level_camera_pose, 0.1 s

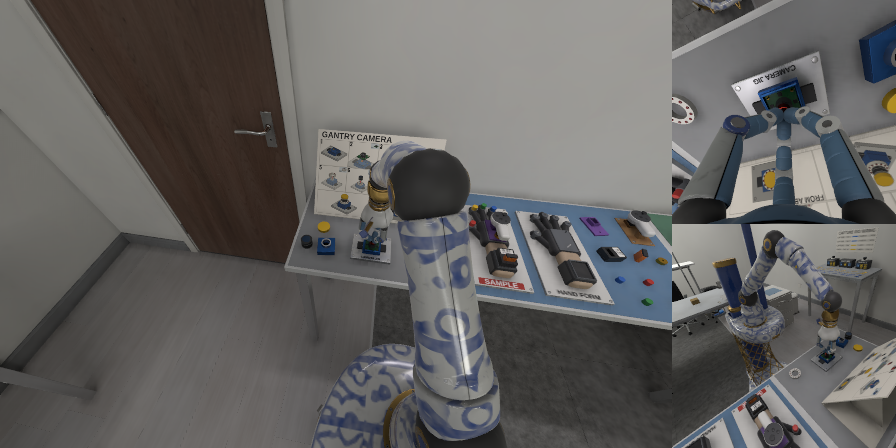R 118 661 514, 0 100 0, -51 0 86, 2, tips 0 -9 147, 7 4 147, -8 4 146. Base. Camera 728, 0 76 65, 100 0 0
R530665379500600500449500586002t500500500i500500500m500500500 B500500500

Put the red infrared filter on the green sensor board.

R529666379500600500449500586000t500505500i496499500m504498500
